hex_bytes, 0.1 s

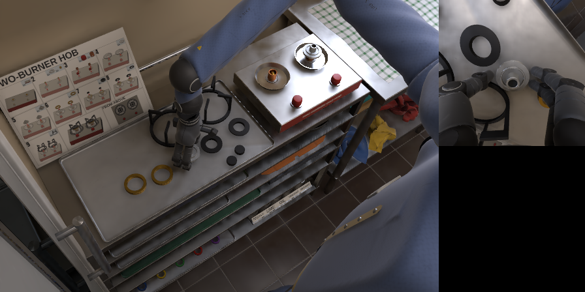R -44 1201 724, -1 100 0, -34 0 -94, 73, tips 0 -49 177, 15 47 178, -15 47 178. Base. Camera 1229, 4 85 53, 100 -4 0

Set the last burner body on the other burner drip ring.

8008008008008008009138008228008007DF8008007DE800800800800
